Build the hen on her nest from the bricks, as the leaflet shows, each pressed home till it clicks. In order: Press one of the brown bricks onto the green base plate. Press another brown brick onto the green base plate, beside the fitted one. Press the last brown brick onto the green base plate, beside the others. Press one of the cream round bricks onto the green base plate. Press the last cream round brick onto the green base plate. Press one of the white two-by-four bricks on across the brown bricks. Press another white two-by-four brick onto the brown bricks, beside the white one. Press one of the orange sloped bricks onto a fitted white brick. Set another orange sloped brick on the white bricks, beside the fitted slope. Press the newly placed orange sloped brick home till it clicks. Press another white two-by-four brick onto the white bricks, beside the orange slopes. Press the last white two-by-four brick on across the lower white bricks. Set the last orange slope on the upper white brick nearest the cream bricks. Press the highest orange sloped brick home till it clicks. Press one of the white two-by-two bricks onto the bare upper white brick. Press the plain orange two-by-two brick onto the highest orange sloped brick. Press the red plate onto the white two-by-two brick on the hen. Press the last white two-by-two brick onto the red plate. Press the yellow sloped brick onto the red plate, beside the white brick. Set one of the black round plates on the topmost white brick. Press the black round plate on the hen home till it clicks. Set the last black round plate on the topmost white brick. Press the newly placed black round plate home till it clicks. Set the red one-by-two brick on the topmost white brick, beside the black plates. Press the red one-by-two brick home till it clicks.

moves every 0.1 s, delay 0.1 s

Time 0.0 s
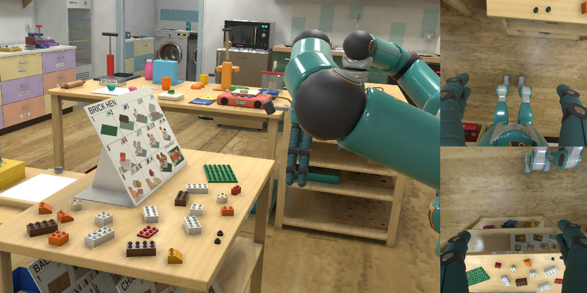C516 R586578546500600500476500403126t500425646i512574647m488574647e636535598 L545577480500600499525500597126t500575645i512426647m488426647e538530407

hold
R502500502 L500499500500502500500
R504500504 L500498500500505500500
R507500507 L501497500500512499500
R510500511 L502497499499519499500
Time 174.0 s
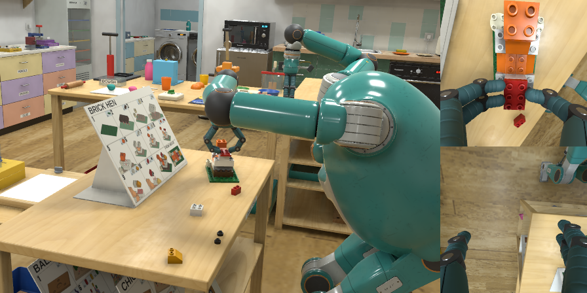C516 R569579695500600500487500401126t500425646i512574647m488574647e639546702 L510614621501600502599498511025t500524629i512481630m488481630e506560545

L500499500t500504500i500496500m500496500
L499497499t500506500i500492500m500492500
L498489495t500504500i500492500
L497482487t500501500i500496500m500497500
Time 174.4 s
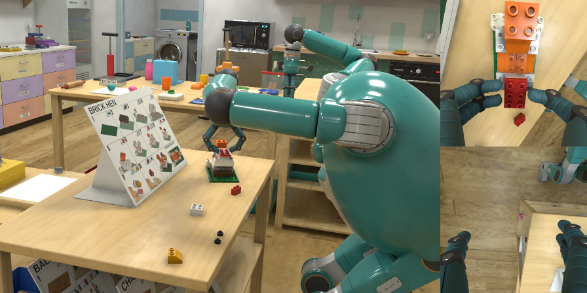C516 R569579695500600500487500401126t500425646i512574647m488574647e639546702 L510612620502600502599498511035t500529629i512476630m488476630e506560545

L492485467500502500500t500503501i500495501m500495501
L487492449500503500500i500496500
L484497440499504500500t500502500i500497500
L484499437499505500500m500498500
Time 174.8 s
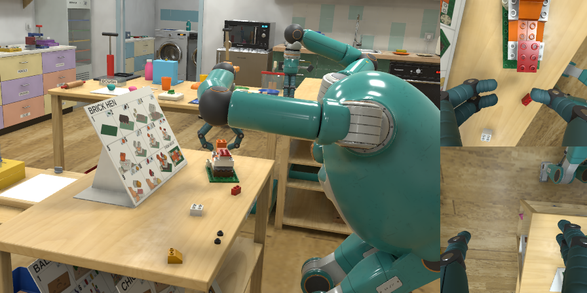C516 R569579695500600500487500401126t500425646i512574647m488574647e639546702 L506607604501600502600499508044t500531630i512470631m488471631e502557532

L485501438499505500500
L485502438499505500500
L484504438499506500500
L484507438499506500500e514500443
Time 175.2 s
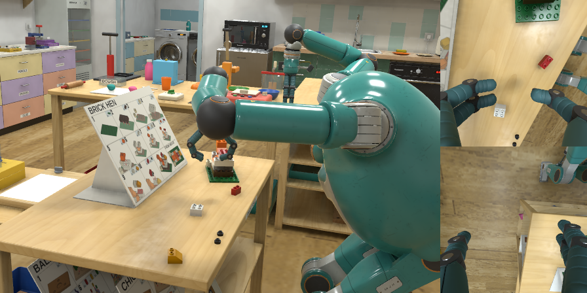C516 R569579695500600500487500401126t500425646i512574647m488574647e639546702 L500607577501600502600499500045t500532630i512470630m488469631e502558505

L484513439499506500500e519500443
L486518445499505500500
L490525460499505501500
L493531475499505501500
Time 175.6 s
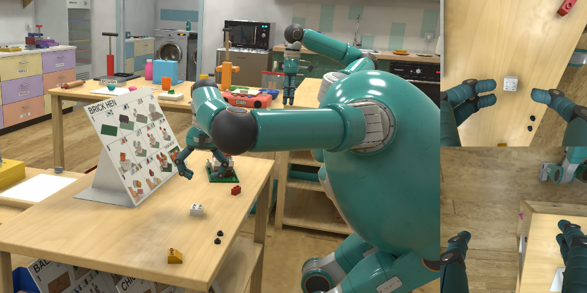C516 R569579695500600500487500401126t500425646i512574647m488574647e639545702 L494614552500600501600500492045t500532630i512470630m488469631e510559481

L496527488499504500500
L498520495499502500500
L500509500
hold
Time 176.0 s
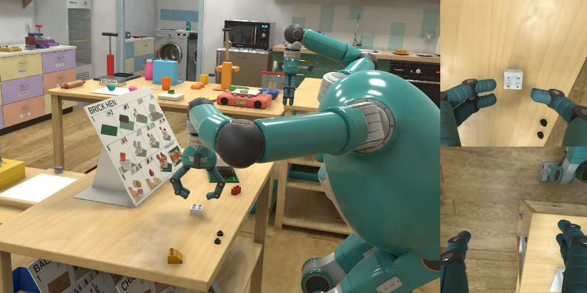C516 R569579695500600500487500401126t500425646i512574647m488574647e639545702 L493624547500600500599500487045t500532630i512470630m488469631e514564475

hold
L500500500
L500502500
L499507501
L499513502500501500500t500499500i500501500m500501500
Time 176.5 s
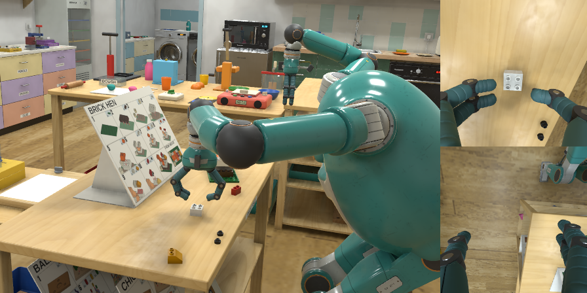C516 R569579695500600500487500401126t500425646i512574647m488574647e639545702 L493625547500600500599500487045t500532630i512470630m488469631e514564475

L499517502
L499517501t500496500i500504500m500504500
L500514500t500496499i500502499m500502499
L500509500t500497500i500503500m500503500
